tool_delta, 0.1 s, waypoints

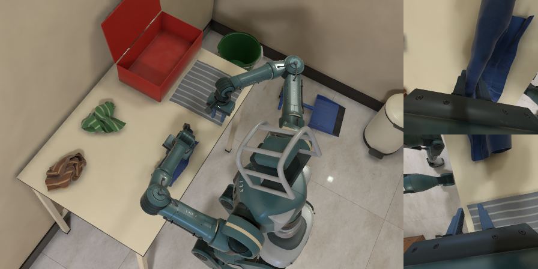R 186 1669 975, -2 100 -8, -88 2 48, 32. L -10 1712 814, -26 95 15, 83 30 -48, 19. Base. Camera 1758, 6 88 47, 100 -7 0

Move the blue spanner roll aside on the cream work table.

R500499501 L501495485494500500490 B500500500
